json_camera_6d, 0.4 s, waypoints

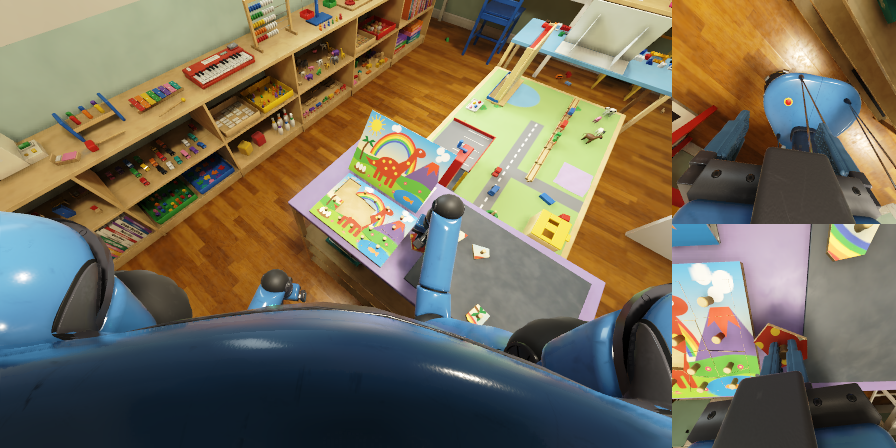R 299 61 793, 1 46 89, 84 48 -26, 12. L -169 266 823, 0 46 89, 99 10 -5, 94. Base. Camera 1580, 0 -46 -89
{"right": {"position": [0.299, 0.061, 0.793], "rotation": [0.540, -0.747, 0.387, 0.841, 0.476, -0.256], "gripper": 0.012}, "left": {"position": [-0.169, 0.266, 0.823], "rotation": [0.107, -0.883, 0.456, 0.994, 0.095, -0.048], "gripper": 0.094}, "base": [0.000, 0.000, 0.000]}

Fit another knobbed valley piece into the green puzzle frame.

{"right": {"position": [0.178, -0.006, 0.829], "rotation": [0.105, -0.883, 0.458, 0.994, 0.095, -0.046], "gripper": 0.000}, "left": {"position": [-0.169, 0.266, 0.824], "rotation": [0.107, -0.884, 0.456, 0.994, 0.095, -0.049], "gripper": 0.094}, "base": [0.000, 0.000, 0.000]}
